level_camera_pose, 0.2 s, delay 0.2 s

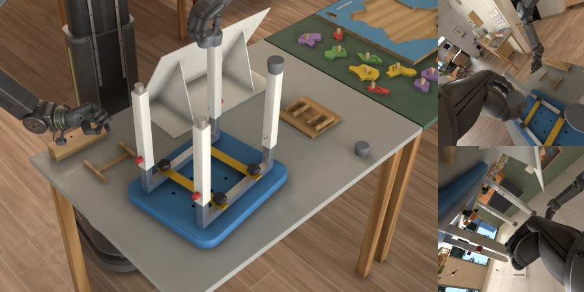R -275 1024 1223, 67 3 -74, 72 -26 64, 0, tips 18 37 67, 15 41 105, 5 37 63, -8 34 56, -18 33 50. L -26 769 1275, -1 100 1, 87 0 48, 35, tips 13 -16 104, 18 -63 105, 4 -63 105, -11 -57 102, -23 -58 92. Base. Camera 1203, 1 66 75, 100 -1 0
R431756556567503426572474564000t500500500i500500500m500500500r500500500l500500500 L494692569499600501587500548035t500500500i500500500m500500500r500500500l500500500 B500500500

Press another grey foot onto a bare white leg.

Rt499500501l501500500 L494692569499600501587500548020t502482496i499512498m500507498 B525502375
